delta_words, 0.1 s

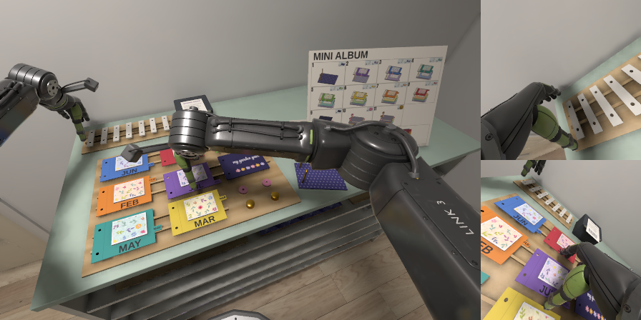R -137 416 368, 0 100 0, -39 0 92, 96, tips 15 -10 124, 24 104 125, 6 104 126, -10 40 66, -21 39 60. L -506 414 548, -7 100 -4, 42 0 -91, 96, tips 15 10 124, 21 -104 125, 4 -103 125, -12 -104 122, -27 -99 105. Base. Head 6 46. Camera 1270, 0 72 70, 100 0 0

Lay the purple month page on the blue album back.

R down 12 ccw 1t500500500i500500501m500500500r500501500l501500500 L right 0t500500500i500500500m500500500r500501500l499497498 B500500500
